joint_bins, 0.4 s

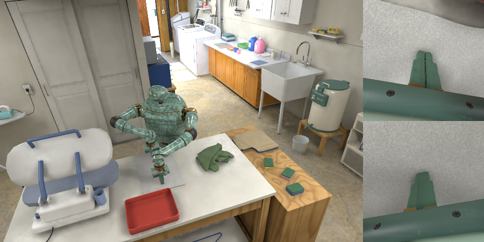R joints 116 8 -104 101 -107 90 -154, 441 25 19, 0 0 -100, 61 -80 0, 0. L joints 110 22 -103 59 127 -98 104, 666 192 18, 6 4 -100, 61 -80 1, 0. Torso joints 215. Base. Camera 1676 755 1162, -80 -31 -51, -31 95 -8

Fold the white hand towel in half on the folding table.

132 129 130 128 131 131 125 0 132 128 129 128 132 123 130 12 128 128 128 128
